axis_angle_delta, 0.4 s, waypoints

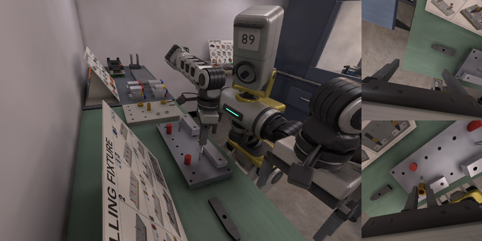R 318 87 99, 0 0 -100, -43 -90 0, 19. L 336 391 154, 0 0 -100, 0 -100 0, 110. Base. Camera 632 474 449, -43 -75 -50, -88 47 6

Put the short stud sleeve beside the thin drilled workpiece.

right position: 0.0 0.0 -2.4; rotation: -0.81 -0.29 -0.52 0.1; gripper: 0.7
left position: 0.0 0.0 0.0
